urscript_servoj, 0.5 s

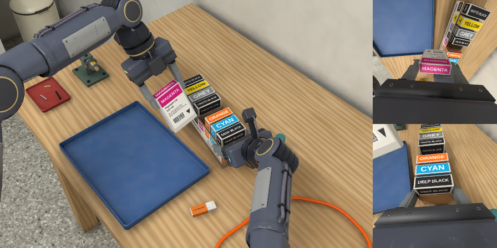R joints -6 79 38 39 -12 44 -65, 702 156 76, 24 77 -60, 96 -26 6, 76. L joints 5 36 -5 53 5 80 72, 611 283 216, 18 -34 -92, 97 -8 22, 69. Torso joints 437. Camera 153 -331 934, 43 52 -73, 74 -67 -4
servoj([-0.1074, 1.3791, 0.6567, 0.6766, -0.2045, 0.7653, -1.1427]) # right
rq_move(78) # right
servoj([0.0870, 0.6310, -0.0883, 0.9323, 0.0851, 1.3991, 1.2538]) # left
rq_move(94) # left
set_torso([0.437])

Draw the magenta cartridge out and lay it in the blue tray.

servoj([-0.1283, 1.4255, 0.6639, 0.5593, -0.1859, 0.8647, -1.1311]) # right
rq_move(101) # right
servoj([0.3600, 0.5526, -0.0141, 1.2155, 0.3948, 1.3382, 1.1236]) # left
rq_move(117) # left
